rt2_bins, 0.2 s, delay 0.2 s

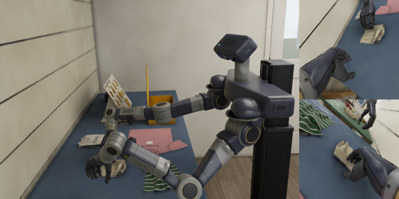R 633 -112 25, 0 18 -98, 4 98 18, 40, tips 15 19 124, 21 74 125, 4 74 125, -13 75 122, -28 77 110. L 631 189 102, 6 -7 -100, -70 71 -9, 40, tips 14 -20 124, 21 -74 125, 4 -75 125, -13 -75 122, -28 -77 109. Base. Camera 403 1216 728, 2 -96 -29, -100 -1 -4

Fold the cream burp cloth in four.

0 128 122 133 128 128 128 149 128 128 128 128 128 128 128 128 128 128 128 128 128 128 128 128 128 128 128 128 128 148 128 128 128 128 128 128 128 128 128 128 128 128 128 128 128 128 128 128
